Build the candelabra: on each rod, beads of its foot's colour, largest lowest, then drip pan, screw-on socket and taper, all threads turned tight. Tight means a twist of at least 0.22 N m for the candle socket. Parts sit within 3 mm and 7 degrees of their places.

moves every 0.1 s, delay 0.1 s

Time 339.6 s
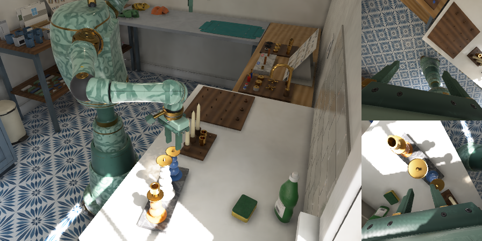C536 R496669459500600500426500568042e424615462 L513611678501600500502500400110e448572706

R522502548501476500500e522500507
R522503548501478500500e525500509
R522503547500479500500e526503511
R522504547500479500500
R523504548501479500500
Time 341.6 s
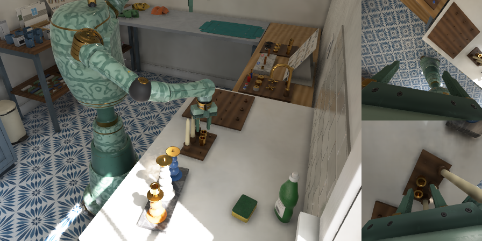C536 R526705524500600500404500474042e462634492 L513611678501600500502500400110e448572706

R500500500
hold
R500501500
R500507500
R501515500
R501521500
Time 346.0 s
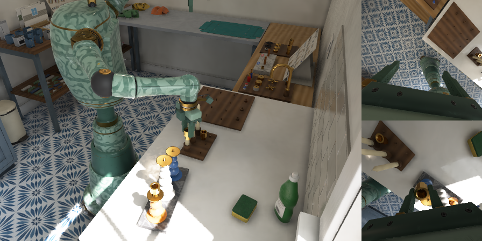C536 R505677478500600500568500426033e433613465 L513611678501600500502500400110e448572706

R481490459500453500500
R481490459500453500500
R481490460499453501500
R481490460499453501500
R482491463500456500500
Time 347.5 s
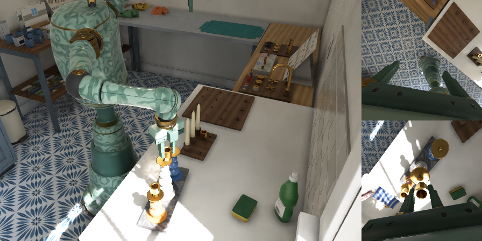C536 R488669442500600500581500558033e417611460 L513611678501600500502500400110e448572706

R492503510
R495504507
R497505503
R499505501
R500505501
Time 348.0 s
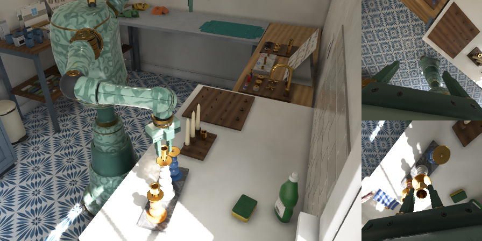C536 R486671446500600501581499558033e414612460 L513611678501600500502500400110e448572706

R500505500
hold
R499500500
R499499500
hold
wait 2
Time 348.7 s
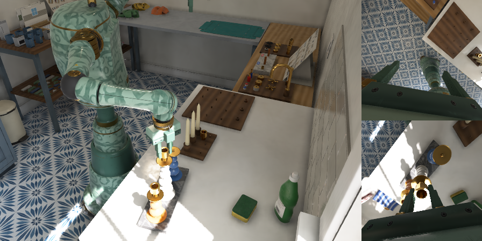C536 R486673446500600501581500558033e415612460 L513611678501600500502500400110e448572706

R499499500499515500500
R499500500499530500500
R499500500500542500500
R499500500500550500500
R499500500499552500500
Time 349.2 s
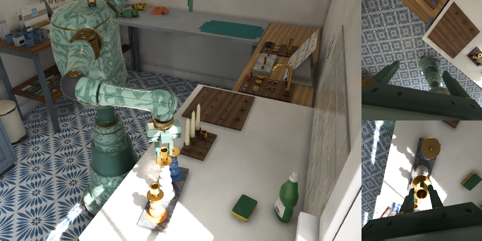C536 R486673446500600501600500502033e415612460 L513611678501600500502500400110e448572706

R499500500500552500500
R499500500500553500500
R500500500499553500500
R500500500500553500500
R500500500500554500500
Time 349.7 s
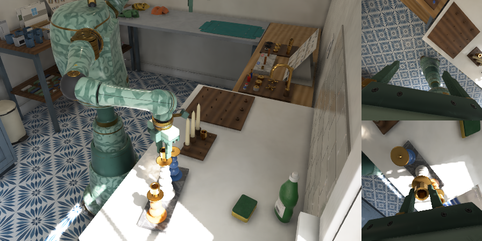C536 R486673446500600501555500417033e414612460 L513611678501600500502500400110e448572706

R500500500500553500500
R500500500500553500500
R500500500500553500500
R500500499500553500500
R500500499500554500500
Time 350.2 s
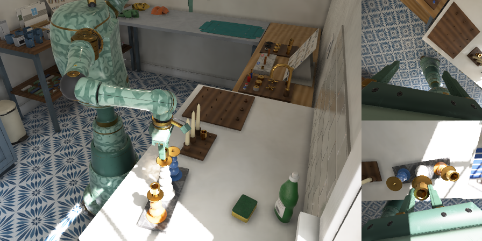C536 R486673446500600500459500409033e414612460 L513611678501600500502500400110e448572706

R500500499500554500500
R500500499500553500500
R500500499500553500500
R500500499500554500500
R500500499500553500500
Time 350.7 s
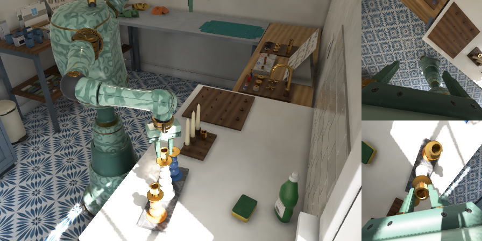C536 R486673446500600500401500487033e414613460 L513611678501600500502500400110e448572706

R500500499500553500500
R500500499500553500500
R499500499500553500500
R499500499500553500500
R499500499500554500500
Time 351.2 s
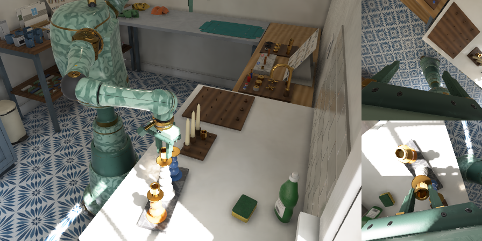C536 R486673446500600500436500577033e415613460 L513611678501600500502500400110e448572706

R499500499500554500500
R499500499500553500500
R499500500500552500500
R499500500500546500500
R499500500500536500500
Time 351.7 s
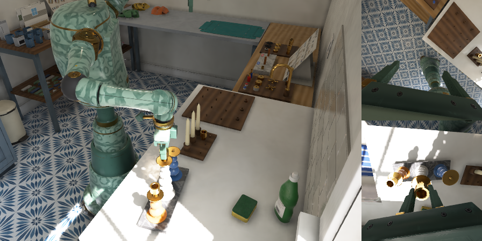C536 R486673446500600501527499596033e415613460 L513611678501600500502500400110e448572706

R499500500500520500500
R499500500500507500500
hold
hold
R499501500500496500510
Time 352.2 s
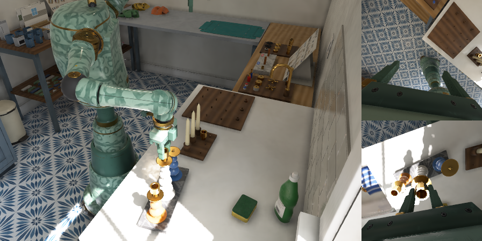C536 R486673446500600501544499590033e415613460 L513611678501600500502500400110e448572706

R499501500500490500500
R499501500500480500500
R500499500500469500500
R500499500500458500500
R500499500500450500500
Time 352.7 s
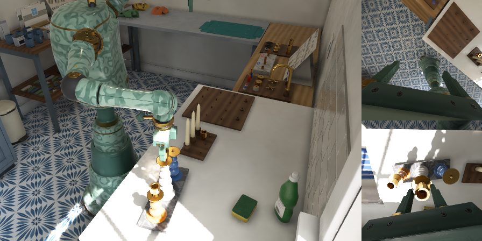C536 R486674446500600501499499600043e415613460 L513611678501600500502500400110e448572706

R500500500500448500500
R500500500500447500500
R499499500500447500500
R499499500500447500500
R500500500500447500500
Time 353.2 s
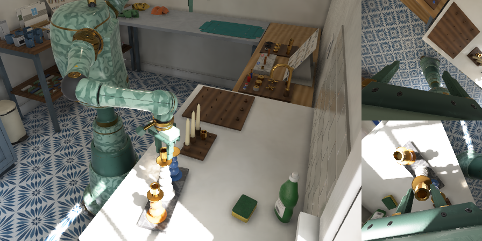C536 R486674446500600500415499552043e415613460 L513611678501600500502500400110e448572706

R500500501500447500500
R500499500500447500500
R499499500500447500500
R499500500500447500500
R500500500500447500500
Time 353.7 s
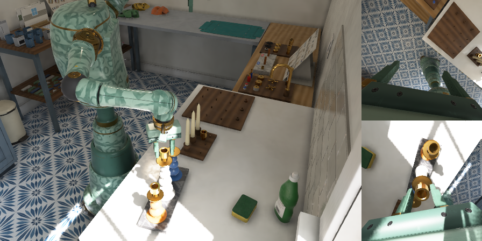C536 R486674446500600500410500455043e415613460 L513611678501600500502500400110e448572706

R500499500500447500500
R500499500500447500500
R499500500500447500500
R499500500500447500500
R500499500501447500500
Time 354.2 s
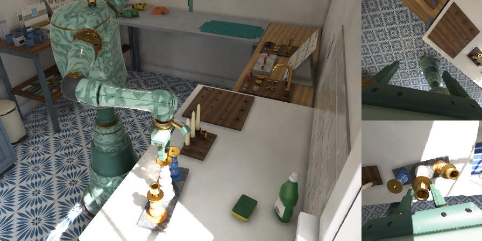C536 R486674446500600500490500401043e414613460 L513611678501600500502500400110e448572706

R500499500501447500500
R500500500500447500500
R499500500500447500500
R499500501500447500500
R500499500500446500500
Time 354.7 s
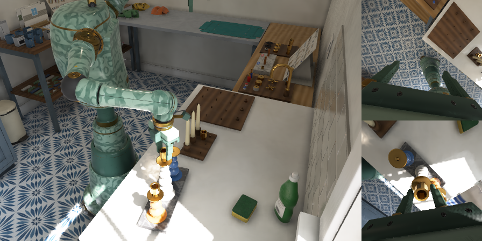C536 R486674446500600500579500438043e414613460 L513611678501600500502500400110e448572706

R500499500500446500500
R500500500500447500500
R499500500500447500500
R499500500500448500500
R500499500500455500500
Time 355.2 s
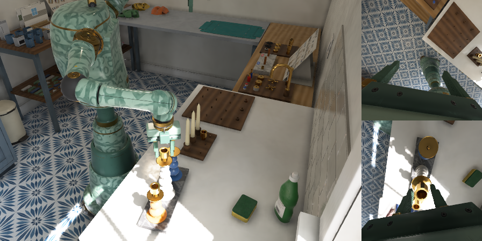C536 R486674446500600500594500534043e414613460 L513611678501600500502500400110e448572706

R500499501500464500483
R500500501500478500500
R500500500500491500500
hold
R499500500500500500492
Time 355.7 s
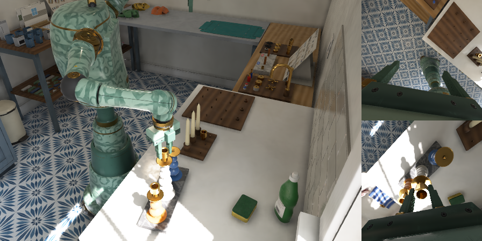C536 R486674446500600500576499565033e414613460 L513611678501600500502500400110e448572706

hold
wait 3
R500500500500515501500
R500500500500531500500
R500500500500543500500
R500500500500550500500
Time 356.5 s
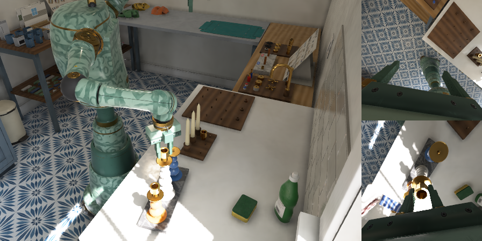C536 R486674446500600500596500529033e414613460 L513611678501600500502500400110e448572706

R500500500500553500500
R500500500500554500500
R500500500500554500500
R500500500500554500500
R500500500500554500500
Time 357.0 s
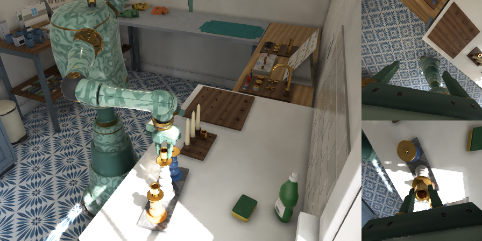C536 R486674446500600500575500434033e415614460 L513611678501600500502500400110e448572706

R500500500500555500500
R500500500500555500500
R500500500500554500500
R500500500500554500500
R500500500500554500500
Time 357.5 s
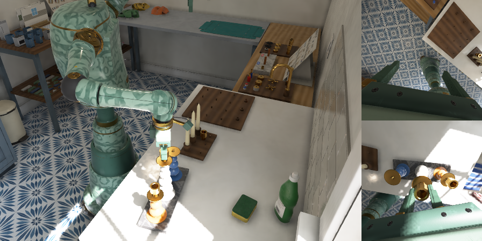C536 R486674446500600501482501402033e415614460 L513611678501600500502500400110e448572706

R500500500500554500500
R500500500500554500500
R500500500500554500500
R500500500499554500500
R500500500499554500500
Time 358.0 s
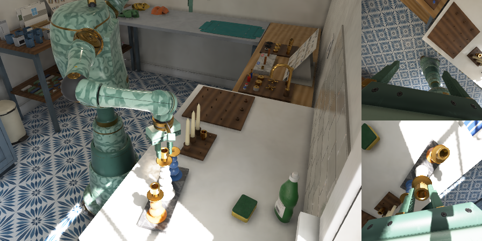C536 R486674446500600501407500464033e414614460 L513611678501600500502500400110e448572706

R500500499500554500500
R500500499500554500500
R500500499499554500500
R500500500499554500500
R500500500500554500500
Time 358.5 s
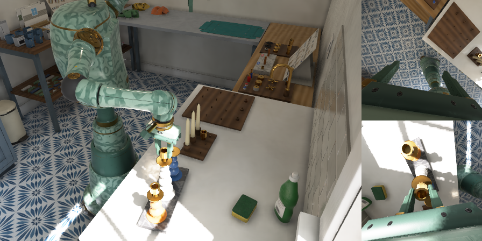C536 R486674446500600501421500562033e414614460 L513611678501600500502500400110e448572706

R500500500500554500500
R500500500499554500500
R500500500500554500500
R500500500500553500500
R499500500500546500500
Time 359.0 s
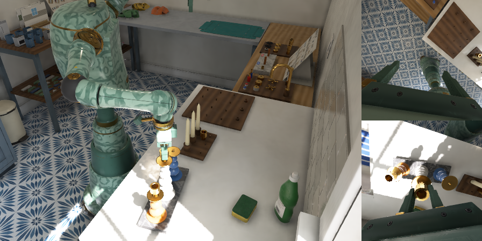C536 R486674446500600501511499599033e414614460 L513611678501600500502500400110e448572706

R500500500500537500500
R500500500500521500500
hold
hold
hold
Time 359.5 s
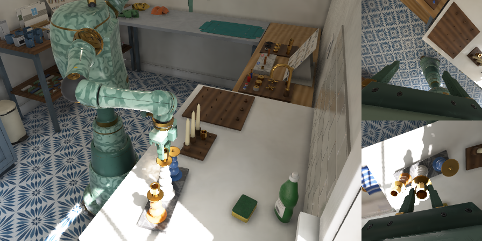C536 R486674446500600501545499589033e414614460 L513611678501600500502500400110e448572706

R499500500500496500510
R499500500500490500500
R499500500500480500500
R500500500500469500500
R500500500500459500500
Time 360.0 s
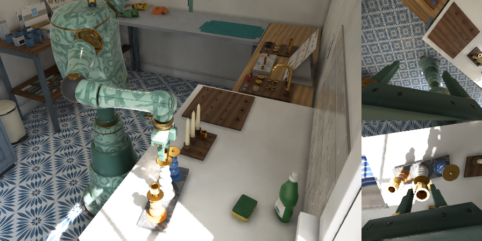C536 R486674446500600501516499599043e414614460 L513611678501600500502500400110e448572706

R500499500500451500500
R499499500500447500500
R499500500500447500500
R500500500499448500500
R500500500499447500500
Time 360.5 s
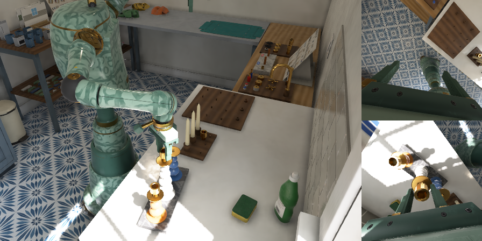C536 R486674446500600500428500569043e414614460 L513611678501600500502500400110e448572706

R500500500500447500500
R499500500500447500500
R499499500500447500500
R500499500500446500500
R500500500500447500500
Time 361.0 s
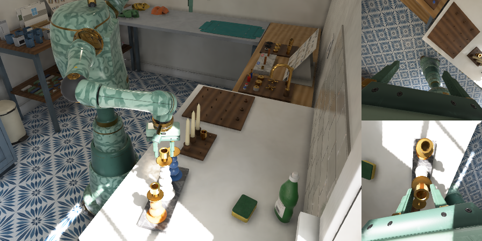C536 R486674446500600501403500475043e414614460 L513611678501600500502500400110e448572706

R500500500500447500500
R499500500500447500500
R500499500500447500500
R500499500500447500500
R500500500500447500500
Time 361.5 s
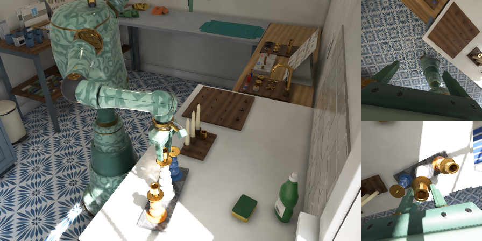C536 R486674446500600501470501405043e415614460 L513611678501600500502500400110e448572706

R499500500500447500500
R499500501500447500500
R499500500500447500500
R500500500500447500500
R500499500500447500500
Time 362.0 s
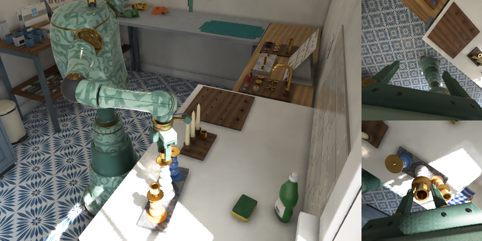C536 R486675446500600501565500424043e414614460 L513611678501600500502500400110e448572706

R500499500500447500500
R500500500500447500500
R499500500500447500500
R499500500500447500500
R500499500500448500500
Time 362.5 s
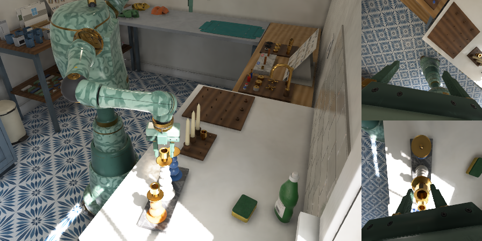C536 R486675446500600501599500514043e414614460 L513611678501600500502500400110e448572706

R500499500500455500500
R500500500500464500483
R499500500500478501500
R499500500500491501500
R499500500500498500500
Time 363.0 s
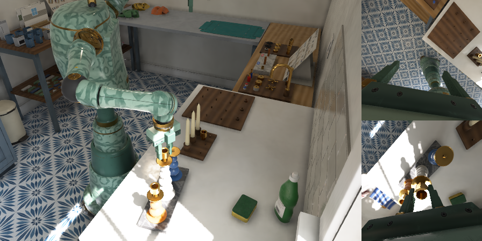C536 R486675446500600501577500564033e415614460 L513611678501600500502500400110e448572706

hold
R499500500500500500492
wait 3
R499500500500515500500
R499500500500532500500
R499500500500543500500
R499500500500550500500
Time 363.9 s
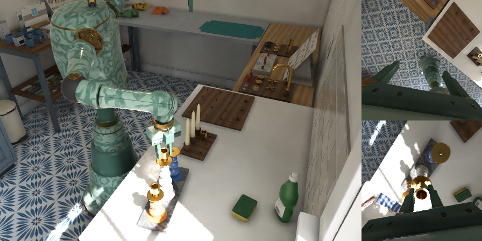C536 R486675446500600501593500537033e414614460 L513611678501600500502500400110e448572706

R499500500500553500500
R500500500500552500500
R500500500500539500500
R500500500500525500500
R500500500500519500500
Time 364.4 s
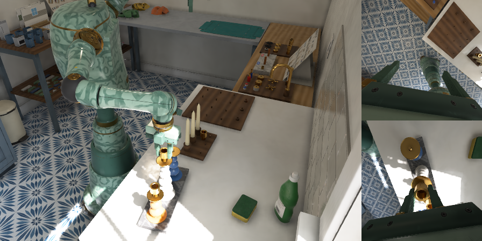C536 R486675446500600501589500455033e414615460 L513611678501600500502500400110e448572706

R500500500500518500500
R500500500500518500500
R500500500500520500500
R500500500500533500500
R500500500500546500500
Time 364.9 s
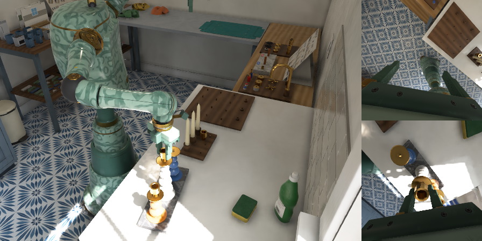C536 R486675446500600501565501424033e414615460 L513611678501600500502500400110e448572706

R500500500500553500500
R500500500500552500500
R501500500500539500500
R501500500500525500500
R501500500500519500500
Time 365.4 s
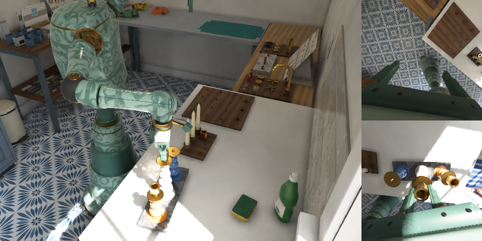C536 R485675446500600501487501401033e414615460 L513611678501600500502500400110e448572706

R500500499500518500500
R500500499500518500500
R501500499500520500500
R501500499500533500500
R501500499500546500500
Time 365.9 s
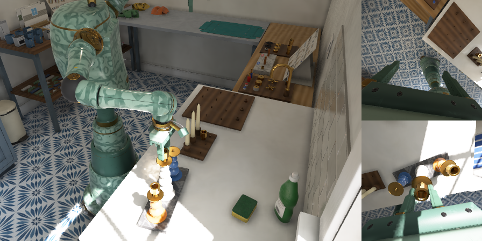C536 R485675446500600501450501413033e414615460 L513611678501600500502500400110e448572706

R500500499500553500500
R500500499500554500500
R500500499500554500500
R500500499500554500500
R500500499500554500500
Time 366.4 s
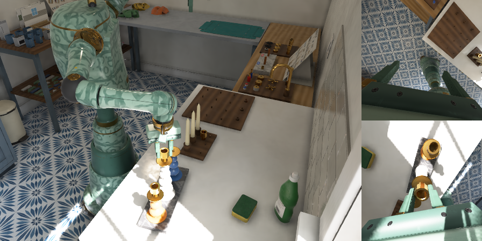C536 R486675446500600501400500495033e414615460 L513611678501600500502500400110e448572706

R500500499500552500500
R500500499500539500500
R499500499500525500500
R499500499500519500500
R499500499500518500500
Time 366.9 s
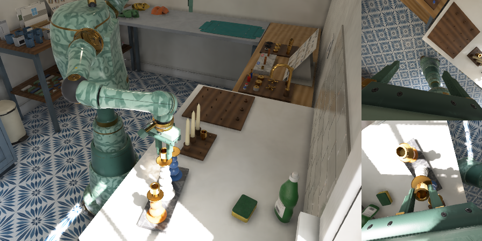C536 R486675446500600501423500564033e414615460 L513611678501600500502500400110e448572706

R499500499500518500500
R499500499500518500500
R499500499500518500500
R499500499500518500500
R499500499500518500500
